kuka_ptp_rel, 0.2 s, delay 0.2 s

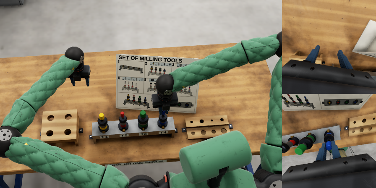R joints 123 15 -109 122 -67 66 93, 509 122 993, 0 0 -100, 8 -100 0, 17. L joints 120 70 -121 104 -81 84 26, 723 517 952, 0 0 -100, -8 -100 0, 59. Torso joints 564. Base. Camera -387 272 2426, 57 -3 -82, -5 -100 0

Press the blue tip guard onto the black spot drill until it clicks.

R: PTP_REL {A1 -0.29, A2 -0.15, A3 -0.27, A4 0.06, A5 -0.45, A6 -0.27, A7 0.23}
R: GRIP(0.5)
